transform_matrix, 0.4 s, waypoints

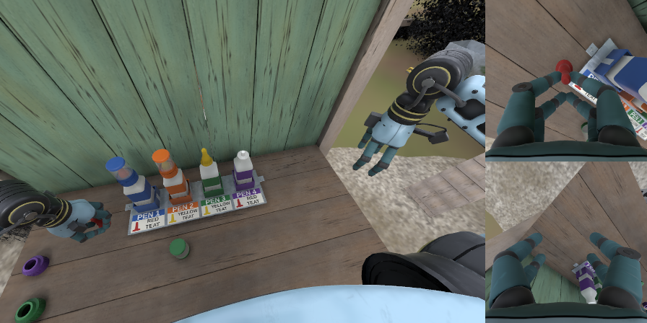R 344 -410 240, 0 0 -100, -73 68 0, 67, tips 19 -42 131, 19 42 131, -19 42 131, -19 -42 131. L 395 334 97, 18 -2 -98, 63 -76 13, 8, tips 18 11 131, 19 -13 131, -19 -6 130, -19 6 130. Base. Camera 125 -18 615, 60 -15 -79, -24 -97 0
right matrix: -0.685 -0.729 0.002 0.344 -0.729 0.685 0.005 -0.410 -0.005 0.002 -1.000 0.240; gripper: 0.067; thumb: 0.019 -0.042 0.131; index: 0.019 0.042 0.131; middle: -0.019 0.042 0.131; ring: -0.019 -0.042 0.131
left matrix: 0.752 0.635 0.178 0.395 0.647 -0.762 -0.016 0.334 0.125 0.127 -0.984 0.097; gripper: 0.008; thumb: 0.018 0.011 0.131; index: 0.019 -0.013 0.131; middle: -0.019 -0.006 0.130; ring: -0.019 0.006 0.130
base: 0.000 0.000 0.000

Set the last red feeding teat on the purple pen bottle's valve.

right matrix: -0.685 -0.729 0.002 0.344 -0.729 0.685 0.006 -0.410 -0.006 0.003 -1.000 0.240; gripper: 0.068
left matrix: 0.861 0.483 0.156 0.338 0.495 -0.867 -0.049 0.176 0.112 0.120 -0.986 0.156; gripper: 0.000; thumb: 0.018 0.007 0.128; index: 0.019 -0.004 0.127; middle: -0.019 0.002 0.126; ring: -0.019 -0.001 0.126
